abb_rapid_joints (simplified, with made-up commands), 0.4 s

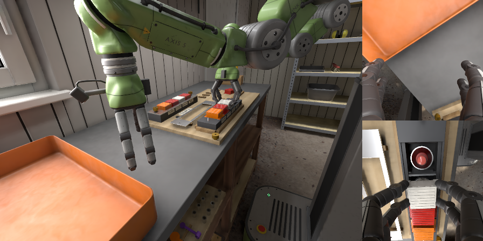R joints -46 -6 45 66 134 131 -1, 375 118 929, 0 4 -100, -100 1 0, 43, tips 19 -30 146, 18 29 146, -18 30 146, -18 -30 146. L joints 50 36 -4 78 124 143 -141, 413 598 966, 0 0 -100, 83 -56 0, 126, tips 18 74 147, 18 -74 147, -18 -74 147, -18 74 147. Torso joints 821. Base. Camera 144 801 1152, 52 -75 -40, -83 -55 -6
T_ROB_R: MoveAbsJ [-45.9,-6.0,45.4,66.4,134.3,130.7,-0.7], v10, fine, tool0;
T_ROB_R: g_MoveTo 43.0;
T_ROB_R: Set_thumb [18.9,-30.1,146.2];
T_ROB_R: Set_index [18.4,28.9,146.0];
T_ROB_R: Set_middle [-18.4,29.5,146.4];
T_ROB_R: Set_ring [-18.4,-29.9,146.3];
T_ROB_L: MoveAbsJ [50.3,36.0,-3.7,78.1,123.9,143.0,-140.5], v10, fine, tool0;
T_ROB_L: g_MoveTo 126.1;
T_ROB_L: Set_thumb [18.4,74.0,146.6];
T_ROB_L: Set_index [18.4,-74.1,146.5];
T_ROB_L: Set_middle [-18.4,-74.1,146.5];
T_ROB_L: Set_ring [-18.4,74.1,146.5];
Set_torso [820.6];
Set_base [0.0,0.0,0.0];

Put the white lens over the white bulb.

T_ROB_R: MoveAbsJ [-44.0,-7.5,43.9,69.3,139.0,127.5,0.1], v30, fine, tool0;
T_ROB_R: g_MoveTo 27.7;
T_ROB_R: Set_thumb [18.7,-19.6,143.3];
T_ROB_R: Set_index [18.4,13.9,141.6];
T_ROB_R: Set_middle [-18.4,12.9,141.7];
T_ROB_R: Set_ring [-18.4,-13.3,141.7];
T_ROB_L: MoveAbsJ [50.3,36.1,-3.7,77.9,124.0,142.8,-140.4], v10, fine, tool0;
